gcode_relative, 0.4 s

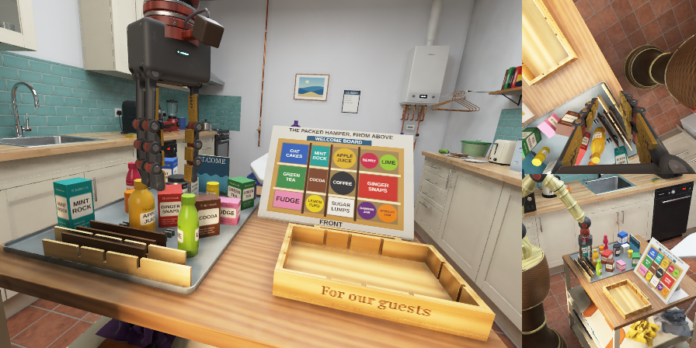R 334 -330 207, -1 0 -100, -66 75 1, 45. Base. Camera -22 -403 288, 96 -14 -22, -13 -99 7

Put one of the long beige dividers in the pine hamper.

G91 G1 X20.5 Y31.8 Z-31.1 A-0.3 B0.0 C15.8 S17.6
